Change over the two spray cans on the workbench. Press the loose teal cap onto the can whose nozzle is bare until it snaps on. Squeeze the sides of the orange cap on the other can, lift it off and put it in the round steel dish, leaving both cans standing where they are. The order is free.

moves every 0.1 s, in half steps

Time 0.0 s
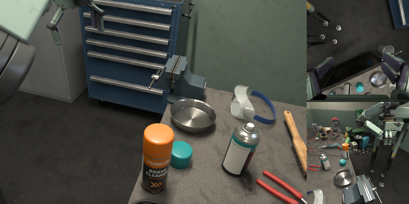C536 R454564412499599513565491575120e450538320

hold
R508502498498490501500
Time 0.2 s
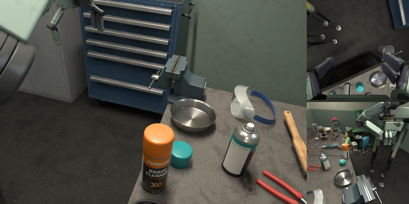C536 R455564412499599513565491575120e450538320

R519504494495476503500
R529506491493464504500
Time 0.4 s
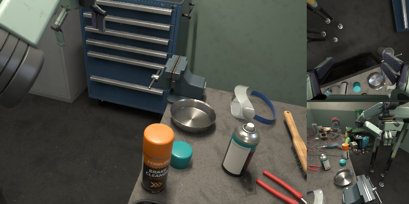C536 R457565411496599511557493582120e452539321

R533506489491462505500
R531506490491462505500
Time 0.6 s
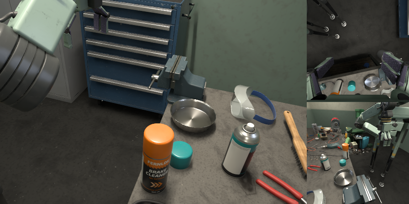C536 R460565410493599507545497589120e456542323

R531506490491460505500e527516520
R531506490493460504500e506494511
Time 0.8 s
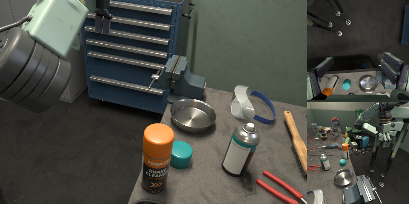C536 R464566409490599503531500595120e459544326

R533506489493462504496e495480507
R530506488492462502500e504488511
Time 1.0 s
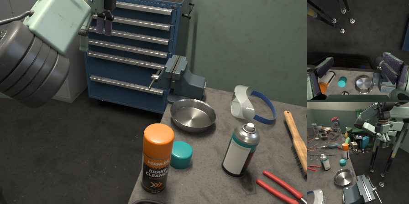C536 R467567408488599500518502598119e459542326

R533506489492462502495e505488513
R533506489493462504500e506488515
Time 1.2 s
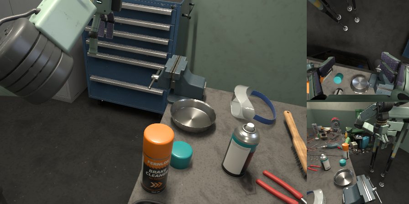C536 R470567407487599495505505600115e460542328

R531506490491462505500e509492516
R531506490491462505500e504486516
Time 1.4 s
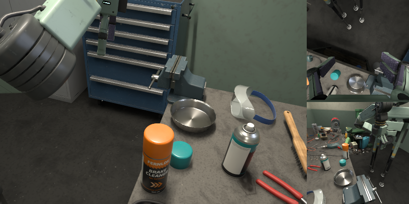C536 R473568406486599491491508599115e460541329

R533506489492460502497e496476514
R533506489492462502500e491470512
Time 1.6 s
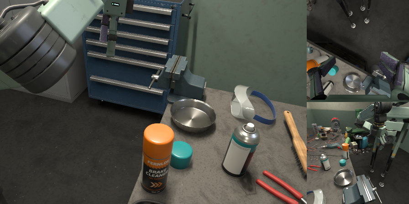C536 R477568404487598486476511597112e460538331

R531506490493462504500e492470514
R531506490493462504500e493472515
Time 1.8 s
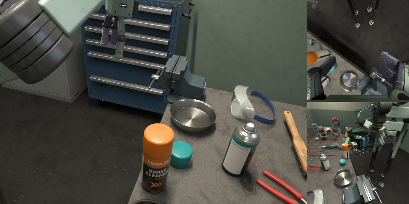C536 R480569403487597482464512592112e459535332

R533506489493462504496e494474515
R533506489492460502500e495476516
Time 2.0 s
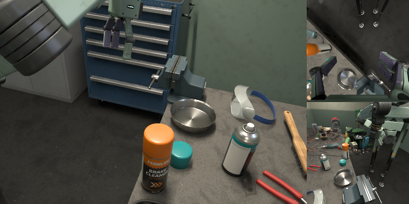C536 R483570402488597477451514586108e459533334

R534506491493460504500e495478516
R531506490493462504500e497482515
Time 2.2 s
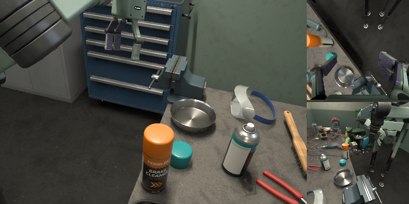C536 R487570401490596473439515578108e459531335

R533506489493462504497e499484514
R533504489492462502500e500488512
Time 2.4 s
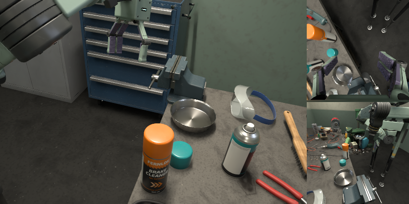C536 R490571400492595470429516568105e458529337

R533506489492460502500e501492511
R531506490493460504500e503496510
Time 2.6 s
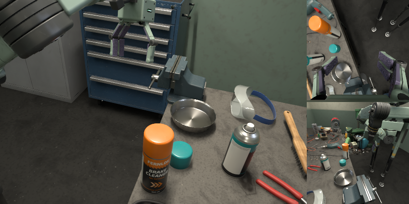C536 R493572399496594466420517557105e459528338

R533506489493460504497e502498508
R532506487493462504500e503500505
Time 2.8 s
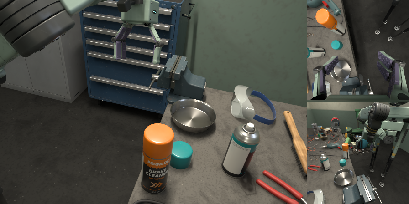C536 R497572398499593464412517545102e459528339

R531508485490462503500e504504503
R531508485492462502500e506506499
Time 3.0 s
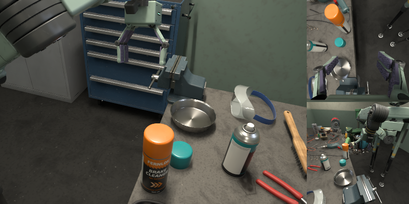C536 R500573396503592461407517532102e459529339

R531508485493462504500e504510495
R530508484493462504500e505512493
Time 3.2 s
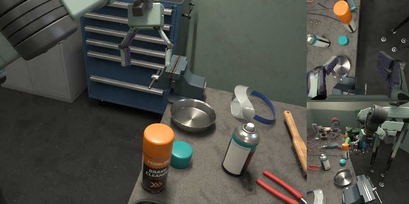C536 R503574394507591459403515519102e460529339

R529510482491460505500e504514491
R529510482493460504500e502514487
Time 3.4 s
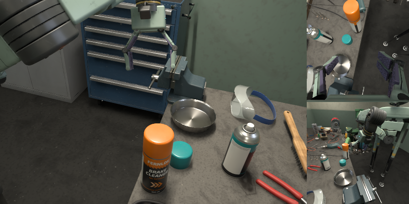C536 R506575393511590458401514504102e461531338

R526510481493462504500e499514485
R525510479493462504500e495512482
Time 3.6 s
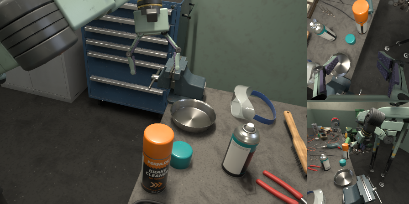C536 R509576391515589458401512490102e460532336

R524510478490460503500
R523510476492460502500
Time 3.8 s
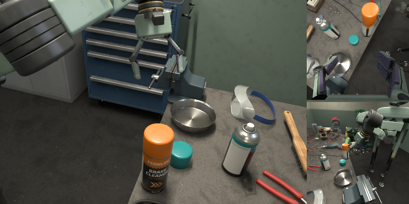C536 R511577388520588457404511476102e460534334

R522512477493462504500
R518512474493462504500
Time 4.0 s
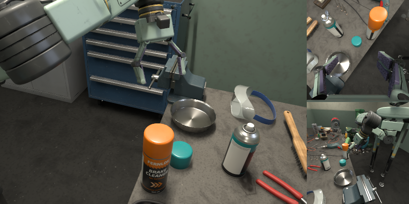C536 R513578386525588458408508463102e459536331

R515514473493462504500
R512512473493462504500e480512468
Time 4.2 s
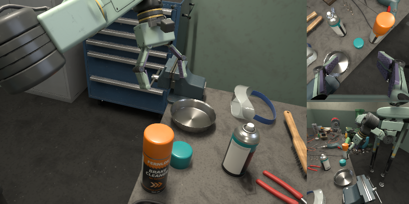C536 R515580383529587460414506450102e457538328

R512514473491462505500e477510467
R512518468493464504500
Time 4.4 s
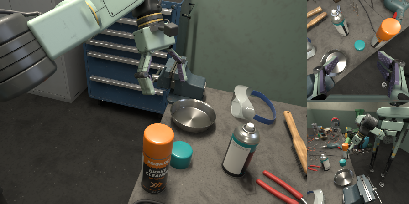C536 R516581380533586462422503438102e455539325

R512522464495470503500
R513532461496480502500
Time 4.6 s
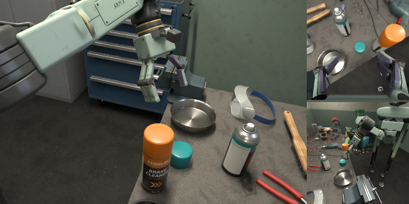C536 R517584376536586464428501431102e453541321

R512542459
R508546468
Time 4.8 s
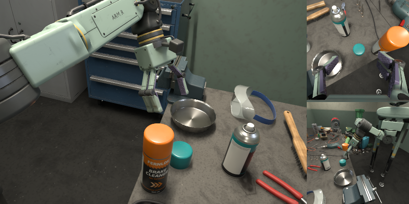C536 R519588372536586464429500429102e451544317

R506542481
R502528495e497506495
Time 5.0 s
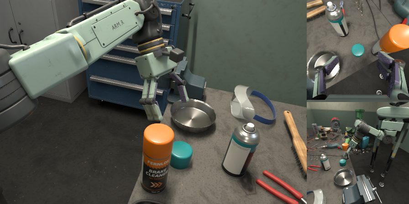C536 R519592371536586464429500429102e450547316

Re497498499
hold
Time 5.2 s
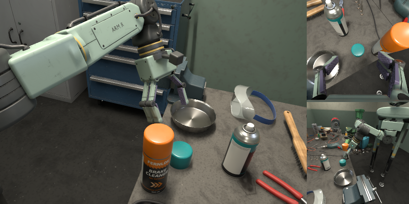C536 R519593371536586464429500429102e450547315

hold
R504504498500500500494
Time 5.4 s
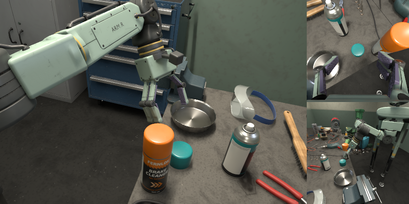C536 R519593371536586464429500429102e450547315

R509526491
R516552484500500500487
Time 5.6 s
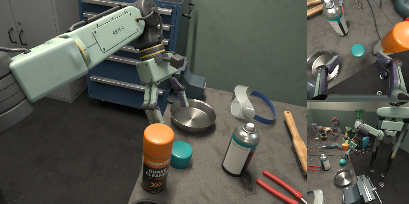C536 R520596369536586464429500429095e450548315

R524574478
R526582477500500500489
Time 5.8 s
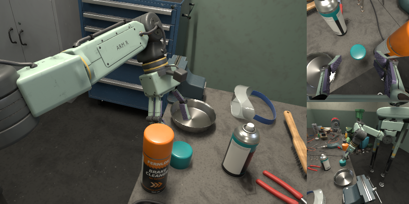C536 R523604367536586464429500429087e451552314

R523578476e504536491
R521568480500500500495e502528492
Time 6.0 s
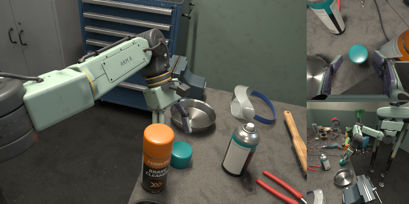C536 R525612365536586464429500429080e451556313

R517556481
R515548485
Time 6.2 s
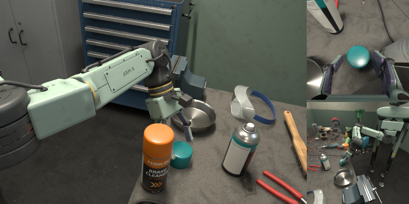C536 R527618363536586464429500429080e452559312

R512538489
R508526493
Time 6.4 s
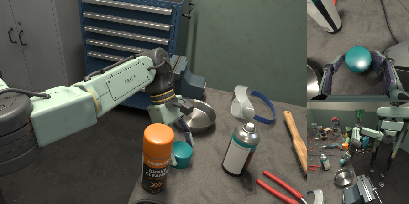C536 R528622362536586464429500429080e452561312

R504514495
R502504499
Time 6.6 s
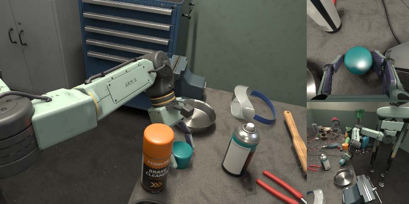C536 R528623361536586464429500429080e452562312

hold
R498498501500500500475
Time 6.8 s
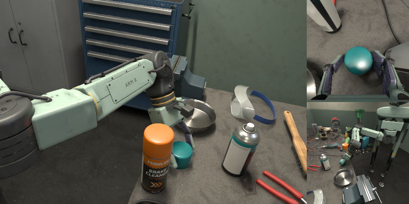C536 R528623362536586464429500429080e452562312

hold
R500500500
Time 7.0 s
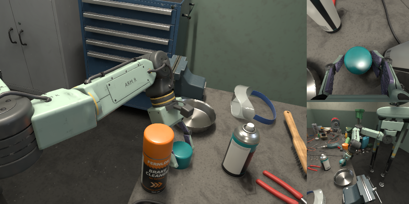C536 R528623362536586464429500429070e452562312

hold
hold
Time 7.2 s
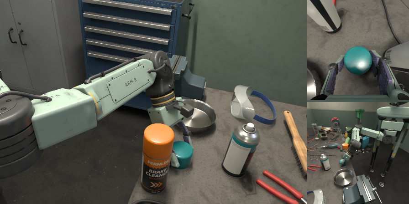C536 R528623362536586464429500429065e452562312

hold
hold
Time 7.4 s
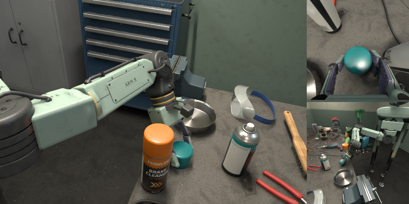C536 R528623362536586464429500429064e452562312

hold
R502472499500494500500
